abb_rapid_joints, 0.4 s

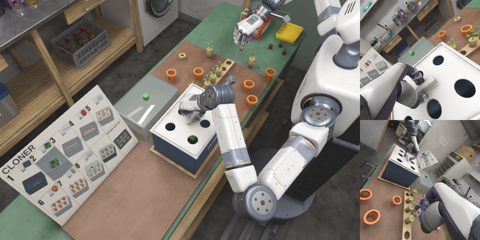R joints 119 66 -102 133 102 -41 8, 417 -106 217, 13 22 -97, 48 84 26, 0, tips 21 44 80, 18 48 125, 6 44 75, -10 40 66, -23 38 59. L joints 73 74 -51 126 79 -82 36, 469 289 185, -2 1 -100, -97 24 3, 29, tips 16 -25 125, 23 -69 125, 7 -69 125, -10 -40 60, -22 -40 54. Torso joints 644. Base. Camera 252 856 1022, 25 -51 -82, -90 -43 -1
T_ROB_R: MoveAbsJ [118.9,66.3,-101.9,132.9,101.6,-41.4,8.5], vmax, fine, tool0;
T_ROB_R: g_MoveTo 0.0;
T_ROB_R: Set_thumb [20.7,44.1,80.2];
T_ROB_R: Set_index [17.7,47.7,124.5];
T_ROB_R: Set_middle [6.1,43.5,74.5];
T_ROB_R: Set_ring [-9.9,39.9,66.1];
T_ROB_R: Set_little [-22.6,38.3,59.5];
T_ROB_L: MoveAbsJ [73.2,74.3,-51.2,125.7,78.5,-82.2,35.6], vmax, fine, tool0;
T_ROB_L: g_MoveTo 29.1;
T_ROB_L: Set_thumb [15.8,-24.8,124.7];
T_ROB_L: Set_index [23.3,-69.1,125.1];
T_ROB_L: Set_middle [6.7,-68.6,125.2];
T_ROB_L: Set_ring [-9.8,-40.4,60.4];
T_ROB_L: Set_little [-22.0,-39.9,54.1];
Set_torso [644.1];
Set_base [0.0,0.0,0.0];

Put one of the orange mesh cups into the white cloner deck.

T_ROB_R: MoveAbsJ [119.0,66.3,-101.9,132.9,101.6,-41.4,8.5], vmax, fine, tool0;
T_ROB_R: Set_thumb [21.5,44.3,80.1];
T_ROB_R: Set_index [17.3,48.4,124.2];
T_ROB_R: Set_middle [6.1,43.2,75.1];
T_ROB_R: Set_ring [-10.1,39.8,66.5];
T_ROB_R: Set_little [-22.6,38.4,59.4];
T_ROB_L: MoveAbsJ [77.1,72.1,-49.0,123.7,81.6,-87.4,35.0], vmax, fine, tool0;
T_ROB_L: g_MoveTo 28.3;
T_ROB_L: Set_thumb [15.1,-25.0,124.7];
T_ROB_L: Set_index [23.4,-68.3,125.0];
T_ROB_L: Set_middle [6.6,-68.9,125.2];
T_ROB_L: Set_ring [-9.9,-40.4,63.2];
T_ROB_L: Set_little [-21.0,-39.4,59.6];
Set_base [0.0,0.1,0.0];
